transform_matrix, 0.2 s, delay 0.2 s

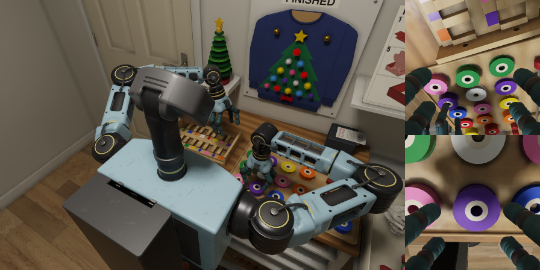R 357 -123 70, 0 0 -100, 3 -100 0, 56, tips 19 -36 131, 19 36 131, -19 36 131, -19 -36 131. L 480 63 169, -5 -32 -95, 96 -29 5, 73, tips 19 45 131, 19 -45 132, -19 -45 132, -19 45 132. Base. Camera -216 -259 802, 63 40 -66, 51 -86 -4
right matrix: 1.000 0.027 -0.002 0.357 0.027 -1.000 0.000 -0.123 -0.002 0.000 -1.000 0.070; gripper: 0.056; thumb: 0.019 -0.036 0.131; index: 0.019 0.036 0.131; middle: -0.019 0.036 0.131; ring: -0.019 -0.036 0.131
left matrix: 0.291 0.955 -0.047 0.480 0.901 -0.290 -0.323 0.063 -0.323 0.052 -0.945 0.169; gripper: 0.073; thumb: 0.019 0.045 0.131; index: 0.019 -0.045 0.132; middle: -0.019 -0.045 0.132; ring: -0.019 0.045 0.132
base: 0.000 0.000 0.000

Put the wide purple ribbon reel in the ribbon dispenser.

left matrix: 0.024 1.000 0.001 0.469 0.924 -0.022 -0.382 0.044 -0.382 0.010 -0.924 0.154; gripper: 0.074; thumb: 0.019 0.045 0.130
